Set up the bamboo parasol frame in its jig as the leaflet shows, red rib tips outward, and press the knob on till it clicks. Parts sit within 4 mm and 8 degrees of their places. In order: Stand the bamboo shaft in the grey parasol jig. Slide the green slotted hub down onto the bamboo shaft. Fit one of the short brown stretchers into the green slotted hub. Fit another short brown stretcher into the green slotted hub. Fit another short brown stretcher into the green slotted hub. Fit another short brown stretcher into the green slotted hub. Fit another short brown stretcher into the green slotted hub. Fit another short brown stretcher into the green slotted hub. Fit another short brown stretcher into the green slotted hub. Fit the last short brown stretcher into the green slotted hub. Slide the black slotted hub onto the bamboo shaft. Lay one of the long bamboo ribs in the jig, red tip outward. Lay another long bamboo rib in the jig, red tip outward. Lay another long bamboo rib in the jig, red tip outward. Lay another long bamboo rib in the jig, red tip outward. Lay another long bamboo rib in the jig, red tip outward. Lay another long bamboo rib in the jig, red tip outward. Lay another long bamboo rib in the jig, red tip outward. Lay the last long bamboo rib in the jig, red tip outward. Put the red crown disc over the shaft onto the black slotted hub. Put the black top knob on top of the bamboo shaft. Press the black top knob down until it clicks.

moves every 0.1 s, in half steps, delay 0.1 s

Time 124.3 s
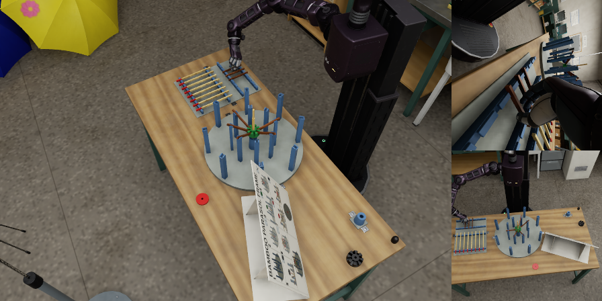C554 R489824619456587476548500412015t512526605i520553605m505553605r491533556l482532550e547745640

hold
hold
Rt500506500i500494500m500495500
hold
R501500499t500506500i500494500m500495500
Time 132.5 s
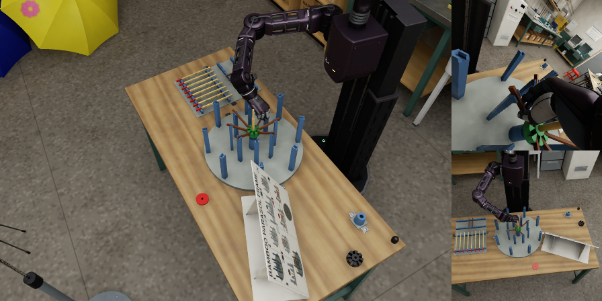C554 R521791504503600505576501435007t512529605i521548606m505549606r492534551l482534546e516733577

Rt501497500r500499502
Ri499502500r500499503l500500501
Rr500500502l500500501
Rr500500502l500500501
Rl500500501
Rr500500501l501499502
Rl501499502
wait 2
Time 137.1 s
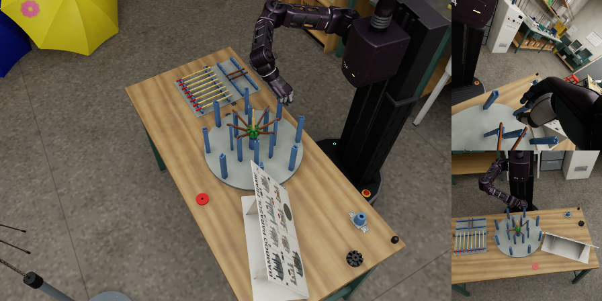C554 R540757493503600505578501438015t513525605i520553606m505553606r492534555l482533550e534712567

hold
hold
hold
R503474500
R500456506
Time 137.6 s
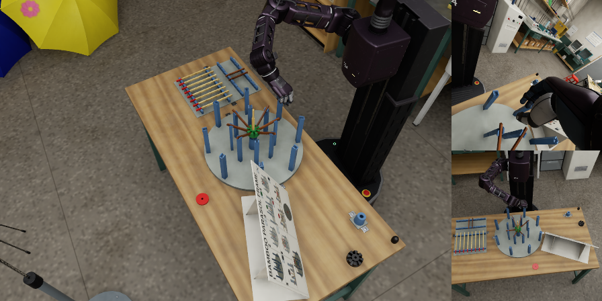C554 R540757493503600505578501438015t513525605i520553606m505553606r492534555l482533550e536707566

R490476535496504504500
R477516568494508508500e500502582
R467544595491510511500e501516606
R464552600490510513500e507524609
R466556599490508510500e512532606
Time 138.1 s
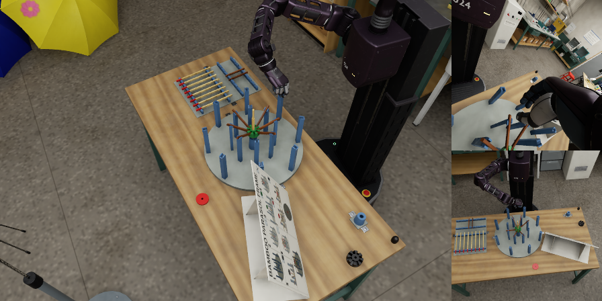C554 R536756504498600501575502434015t513525605i520553606m505553606r492534555l482533550e536707580

R467556598491508511500e520534602
R466556599491510511500e527536600
R464556600490510513500e534542599
R466556599491510511500e538540589
R466556599491510511500e542540582
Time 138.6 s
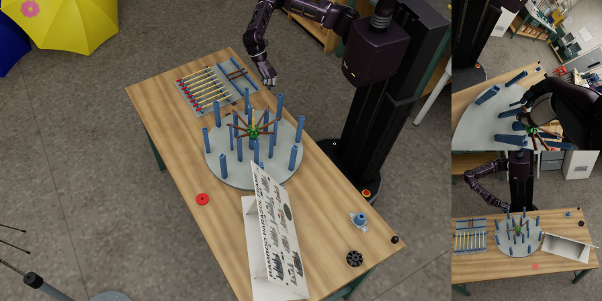C554 R526770529488599492569503428015t513525605i520553606m505553606r492534555l482533550e542716606

R466556599491510511500e544536572
R464556600490510513500
R466556599491510511500
R466556599491510511500
R464556598491510511500
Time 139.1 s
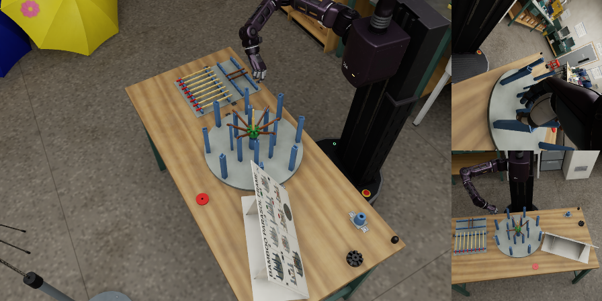C554 R517784554478596485563502422015t513525605i520553606m505553606r492534555l482533550e553726624

R464556598491510514500
R464556598493510513500e528520526
R464556598491510511500
R464556598491510511500
R466556596491510511500
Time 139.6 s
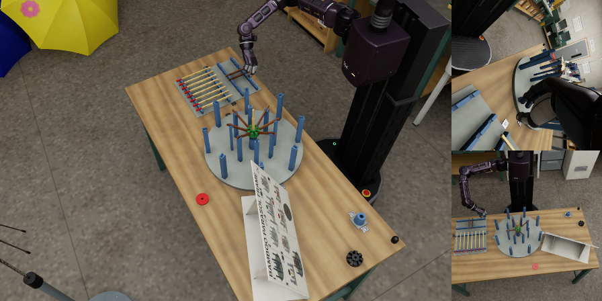C554 R507798579467592480556502417015t513525605i520553606m505553606r492534555l482533550e561732632

R467550589493508513500
R470548581493508513500
R477542562494506508500
R484536544497504506500e493534487
R491528523499502504500
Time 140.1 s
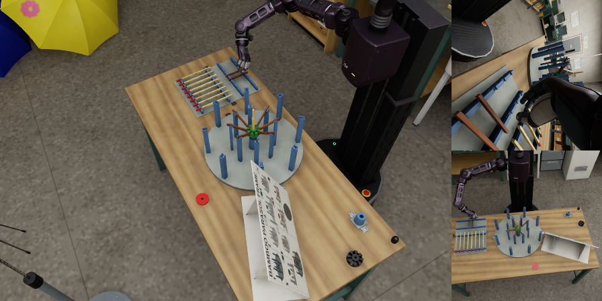C554 R499811600458587476549500413015t513525605i520553606m505553606r492534555l482533550e561739631

R499520510
R501510501
hold
Re503508500
hold
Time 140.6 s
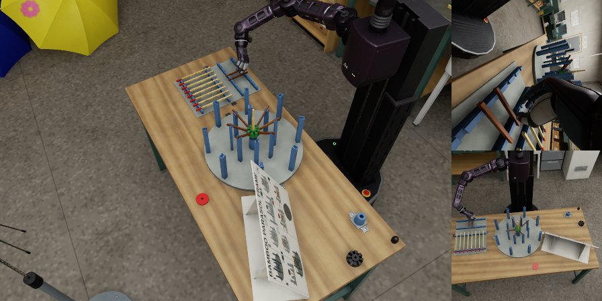C554 R498816604456586475549500413015t513525605i520553606m505553606r492534555l482533550e560744630

hold
hold
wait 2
R499514499500502500500
R499530499e496528487
R499538499e494538483
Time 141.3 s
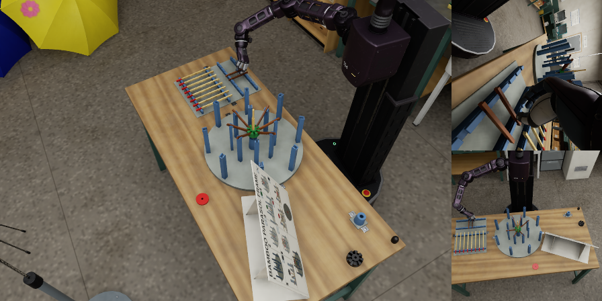C554 R498817604456586476548500412015t513525605i520553606m505553606r492534555l482533550e561745629

R501534499e497534486
R501524499e497524489
R501514499e497516492
R501506499e497508494
Re500504497
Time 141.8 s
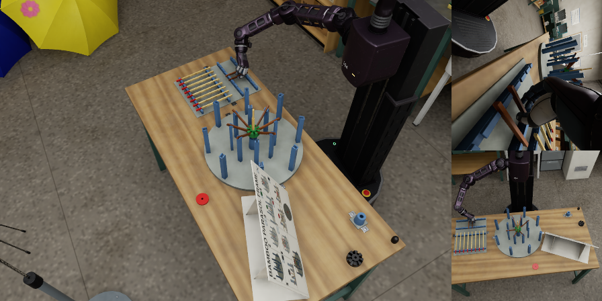C554 R497824604456587476548500412015t513525605i520553606m505553606r492534555l482533550e560752626

hold
Rt500506500i500494500m500494500
hold
Rt500506500i500493500m500494500
Rt500506499i500493499m500494499
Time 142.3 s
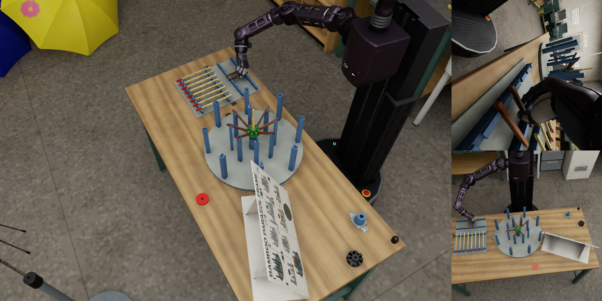C554 R497824604456587476548500412005t513530605i520548606m505548606r492534555l482533550e560752626

Rt500501499i500494499m500494499
Rt500505498i499497498m500498498
Rt501507498r500500498l500500498
Ri499498499
Rr500500497
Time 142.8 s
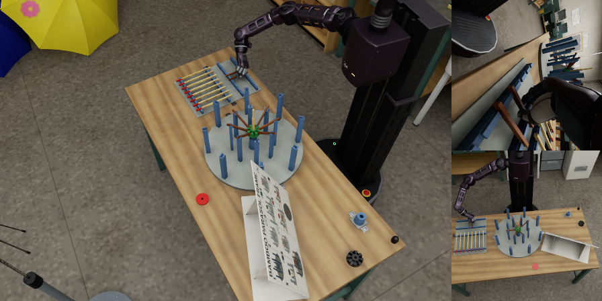C554 R497824604456586476548500412003t513531605i520546605m505547605r492534554l482533549e560752626

Rl500501498
hold
hold
R503476497r500501499
R503452492501504499500e518480524
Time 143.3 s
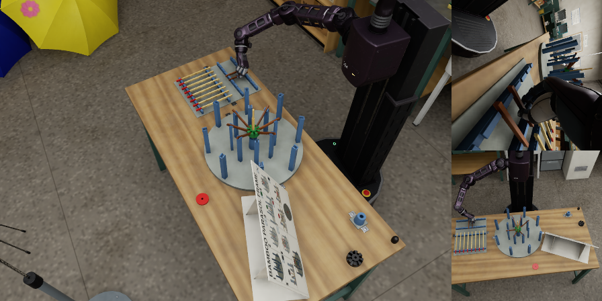C554 R497824604456587476548500412003t513531605i520546606m505547605r492534552l482534547e560752626

R506432469501514496500
R507430442501524493500
R510428419499532490500
R512432410500538489500
R513434408501540487500
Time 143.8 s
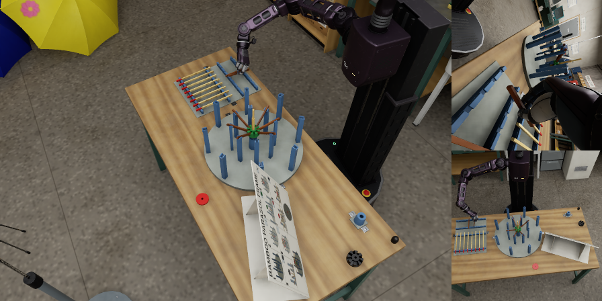C554 R499808592457589485532499405003t513531605i520546606m505547605r492535551l482534546e566744634

R513436408500538489500
R512436407499538487500
R512436407499540487500
R512436407500540486500
R512438407499540487500
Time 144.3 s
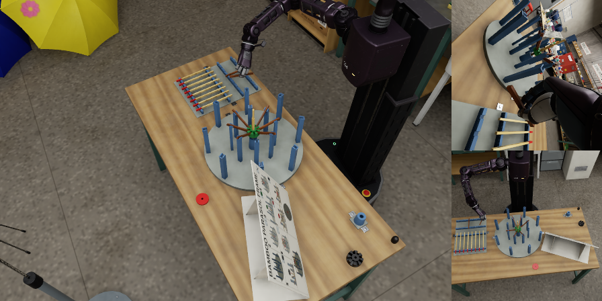C554 R502793570464593499498498400003t513531605i520546606m505547605r492535551l482534546e566738635

R510440408499540487500
R510442408497540489500e451486459
R510446408496540487500
R510452408494540489500
R512458410493540490500
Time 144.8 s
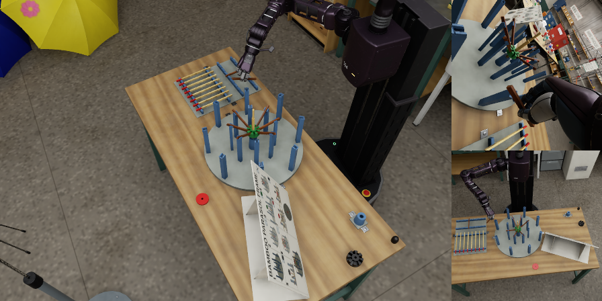C554 R504779548475597508466499406003t513532605i520546606m505547605r492535551l482534546e555735626

R512458410492540491500
R512460410490538490500e449484429
R512462410489538491500
R512462410490540493500e455472418
R513462408492540491500
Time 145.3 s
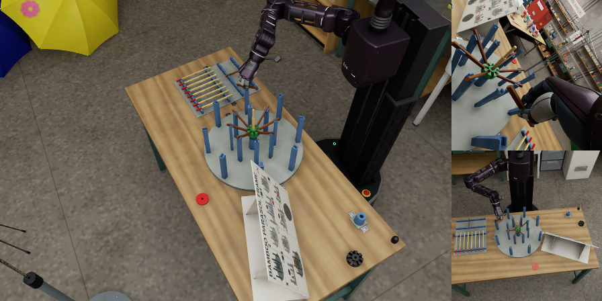C554 R507769526486599507436496423003t513532605i520546606m505547605r492535551l482534546e542733609

R513462411492538491500e469430412
R513464411490538490500e479410408
R513460414490540493500e490402405
R514460410489540491500e497418395
R513462411490540493500e509418395
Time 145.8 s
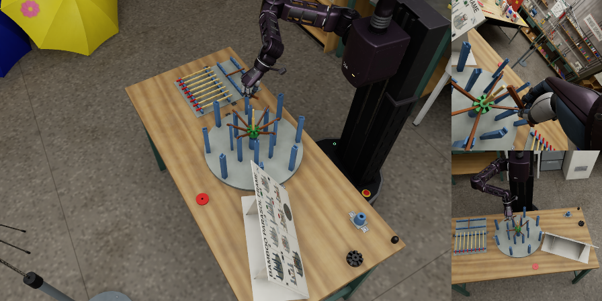C554 R510760504495600502414497449003t513532605i520546606m505547605r492535551l482534546e535716586

R513462411492538491500e521420394
R513464411490538493500e530428391
R513474414489538494500e536444394
R511502424490534496500e530472405
R510536439492528497500e517504421
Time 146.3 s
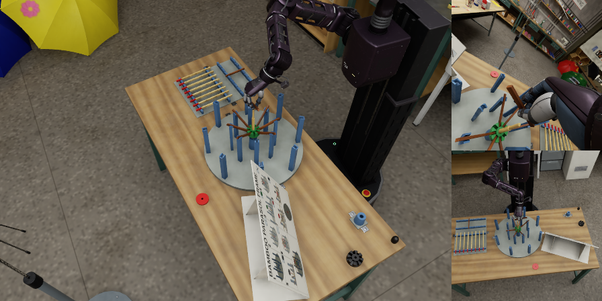C554 R512752482501600494402500480003t513532605i520546606m505547605r492535551l482534546e540698559

R506574463494516497500e500532449
R503600486497508500500
R503604500
R503594503e482562493
R504578501e486554494
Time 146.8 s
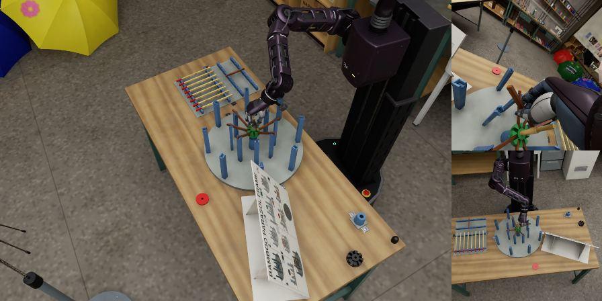C554 R513772476502600491400501490003t513532605i520546606m505547605r492535551l482534546e540706547

R503562500499500499500i499496498m500498500
R503540500
R503522500
R503510500
hold
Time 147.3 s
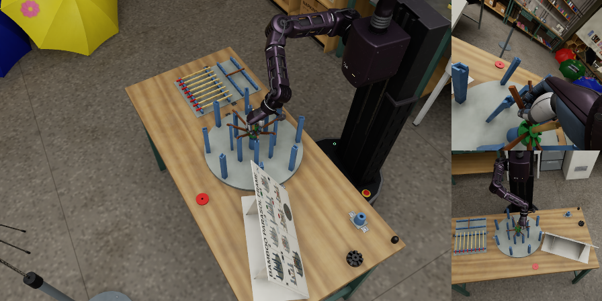C554 R513784476502600491400501490002t513531605i520546605m505547606r492535551l482534546e538715546

R501500499
hold
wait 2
R501500499506504500500
R500502497510506501500
R501506496510504501500
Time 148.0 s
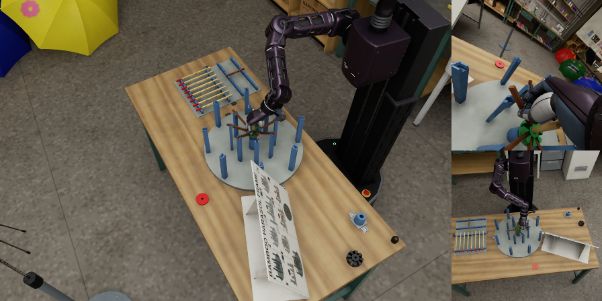C554 R513785476502600492400502491002t513531605i520546605m505547606r492535551l482534546e538716545

R503506497506502500500
R503504500
hold
hold
hold
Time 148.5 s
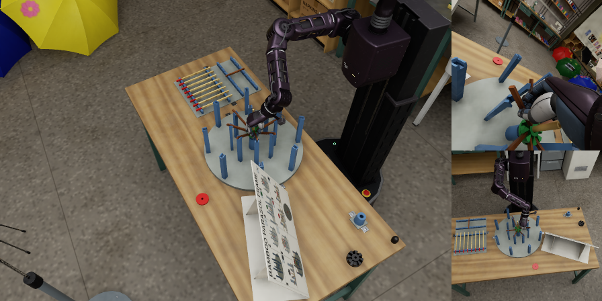C554 R513786476502600496400502493002t513531605i520546605m505547606r492535551l482534546e539716542

hold
R503504500501500501500
R503510500
R503514500
R503514500
R503510500
R503508500
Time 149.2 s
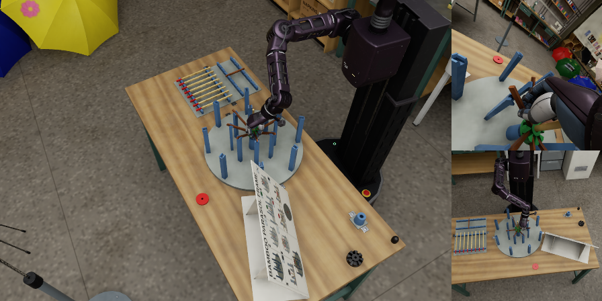C554 R513789476502600497400501493002t513531605i520546605m505547606r492535551l482534546e539718542

hold
hold
Rt502505498i500497499m500497498
hold
hold
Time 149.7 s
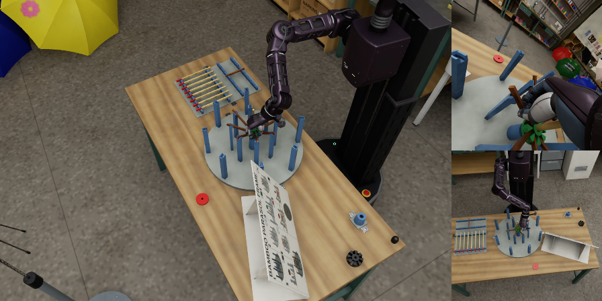C554 R513790476502600497400501493002t513531605i520546605m505547606r492535551l482534546e539719542

hold
R503502500
R503506500
R503506500
R503504500t501504499i499498500m500498500
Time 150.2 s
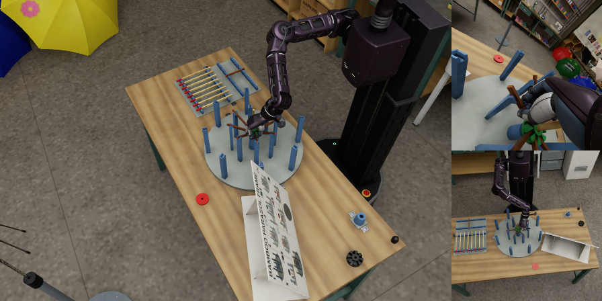C554 R513790476502600497400501493002t513531604i520546605m506547605r492535551l482534546e539719542

Rt500501500i500499500m500499500
Rt500499500i500501500m500501500
Rt500497500i500503500m500503500
Rt500495500i500505500m500505500
Rt500496500i500505500
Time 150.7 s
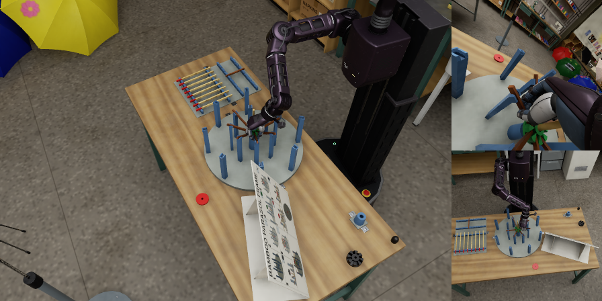C554 R513791476502600497400501493006t513529604i520548606m506548605r492535551l482534546e539720542

Rt500498500i500504500m500503500r500500502l500500501
Rr500499502
Rr500499503l500500501
Rr500500502l500500501
Rr500500502l500500501
Rl501499502
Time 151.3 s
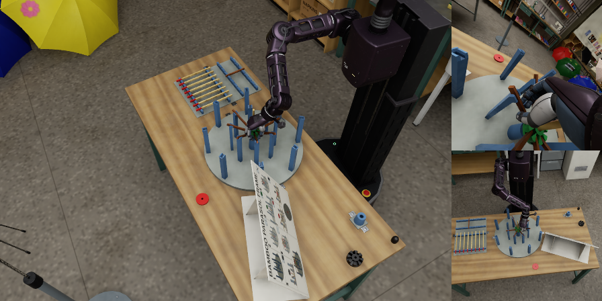C554 R513791476502600497400501493014t513526604i520553606m506553606r492534555l482534548e539720542

hold
Rl500500501
R501486499l500500501
R501464499e503474506
R501434501e504456510
R503410503e507444513
R501398516500504500500e508434525
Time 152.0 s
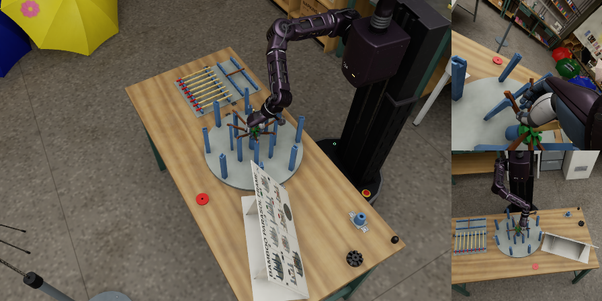C554 R513785476501600497400501493014t513526604i520553606m506553606r492534555l482533550e539715542

R496398538499510501500e513418538
R493412564496516501500e510422558
R490428586496520501500e504436575
R488462599494524500500e503452582
R486500607493526501500e504464578
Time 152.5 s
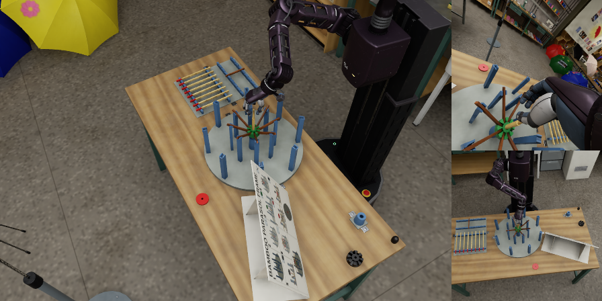C554 R511762487500600494400500503014t513526604i520553606m506553606r492534555l482533550e541698554

R486528610493528501500e498484578
R488538610494526503500e493504581
R487540609496526501500e493514581
R487542612496528501500e496518581
R486540610493528501500e498522581
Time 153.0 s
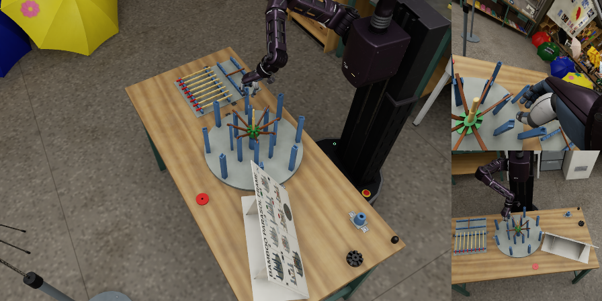C554 R507767514496599488403499525014t513526604i520553606m506553606r492534555l482533550e541695574

R488540607494526503500e501524583
R488542607494526503500e504538586
R488542607494526503500
R487546609494526503500
R487546606494526503500
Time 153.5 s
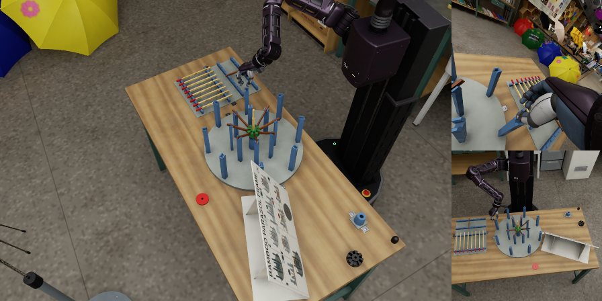C554 R503778541491598484411500546014t513526604i520553606m506553606r492534555l482533550e542702596

R487550603496526504500
R488552602496526504500
R488552602496526507500e532566578
R488552602496526507500e539576579
R488554605497526506500e545574574
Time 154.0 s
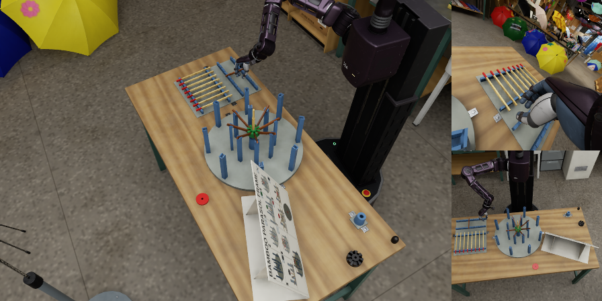C554 R500790567484597482424500564014t513526604i520553606m506553606r492534555l482533550e547715615

R487554603496524504500e545560559
R487552600494524506500e544550550
R488552602496526507500
R490550598497524506500
R490544586497522506500
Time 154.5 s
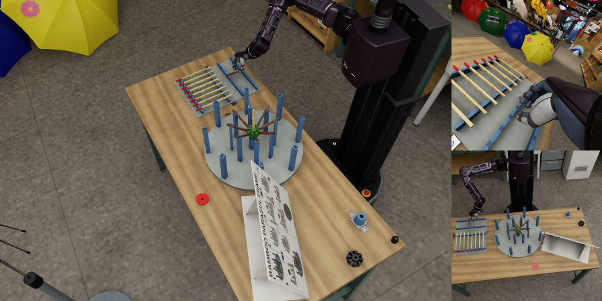C554 R496804593476595482439500579014t513526604i520553606m506553606r492534555l482533550e558730629

R491540571496518504500e524532516
R494536554497514503500e517530511
R497530537500508503500
R497522517500504503500
R500514506
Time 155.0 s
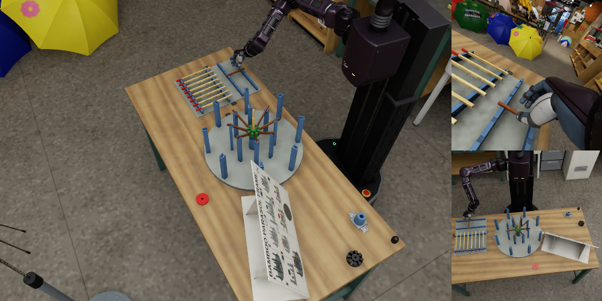C554 R494814610471594483451501587014t513526604i520553606m506553606r492534555l482533550e562736632

hold
R501500499
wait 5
R500498497
hold
hold
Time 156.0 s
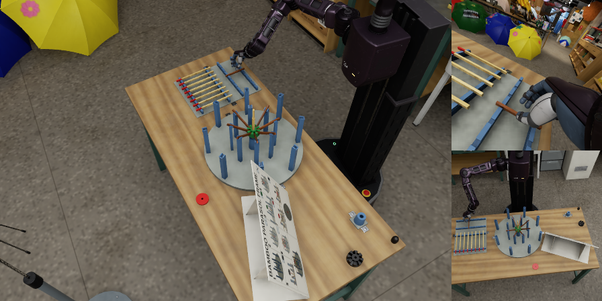C554 R494816611470594483451500587014t513526604i520553606m506553606r492534555l482533550e562736632

hold
R500516500500502500500
R497530500
R497538500
R499532499
R501524499
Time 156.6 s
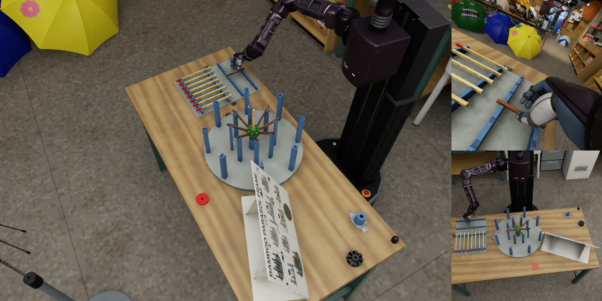C554 R493820611470594483452500588014t513526604i520553606m506553606r492534555l482533550e560738630

R503514500
R500506500
hold
hold
Rt499505500i499493500m500494500
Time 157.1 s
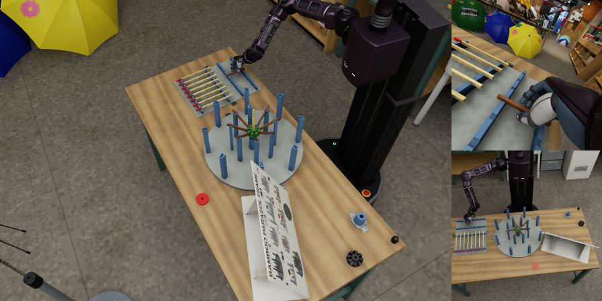C554 R493824611470594483452500588014t513526604i520553606m506553606r492534555l482533550e559740629

hold
Rt500505500i500493500m500494500
Rt500505500i500493499m500494499
Rt500502499i500497499m500498499
Rt501505498i499497498m499498498r500500499l500500499
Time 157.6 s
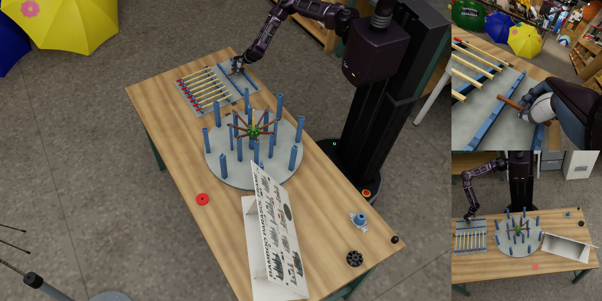C554 R493824611470594483452500588003t512530605i520546606m506546606r492534555l482533550e559740629

Rm499499499r500500498l500500498
Ri499498499r500500497
Rl500500498
hold
hold
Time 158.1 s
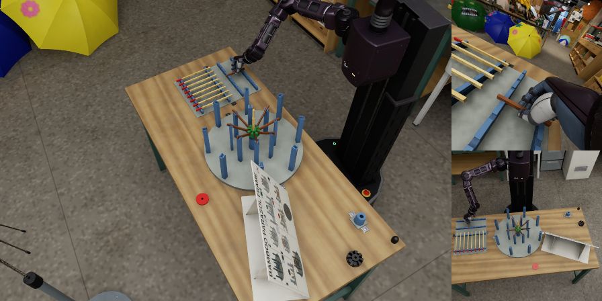C554 R493824611470594483452500588003t513531604i520546606m505546605r492534553l482533548e559740629

R503476497t500504499r500501499l500501499
R503452492501498499500
R506432466504490496500
R510430439508482494500
R511430415511474492500
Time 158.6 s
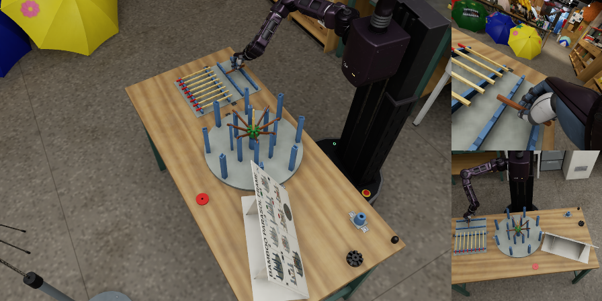C554 R493817609472595484450500587003t512531604i520546606m505547605r492534552l482534547e561737631

R513434405511470489500
R514434398511468489500
R514434398511468489500
R516434400513468487500e460472463
R516436400513468487500
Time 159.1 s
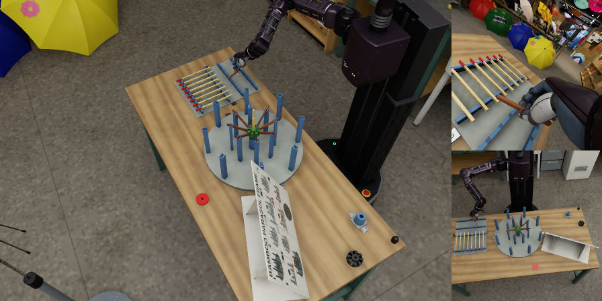C554 R497800586483598488430497571003t512531604i520546606m505547605r492535551l482534547e556733627

R516434397513468487500e451430436
R516436397511468489500e453414428
R514432398513468490500e461410424
R517436398513468490500e470414419
R517436398514468492500e478404404
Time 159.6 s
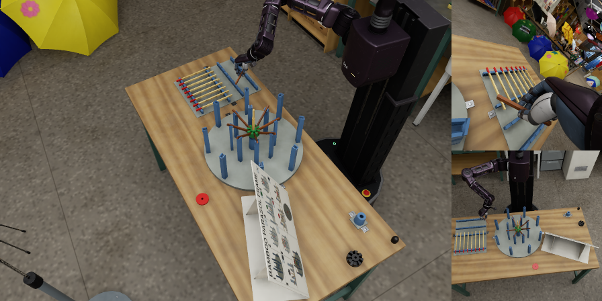C554 R501784562495600496413498549003t512531604i520546606m505547605r492535551l482534547e545717612

R517436398516470493500e490396394
R519436397517468494500e499412394
R519438397517468497500e504432402
R519440397517468497500e512440404
R519442397516468496500e517448407
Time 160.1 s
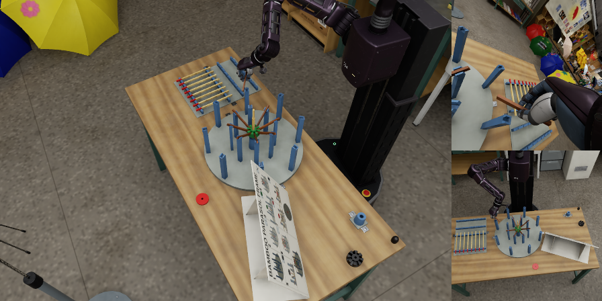C554 R505769537500600509403498524003t512531604i520546606m505547605r492535551l482534547e542695587

R517442395516468496500e516464417
R519446397516468499500e509486426
R517470407516472499500e502502428
R514506421513480499500e499514428
R507554451506492500500e490530442
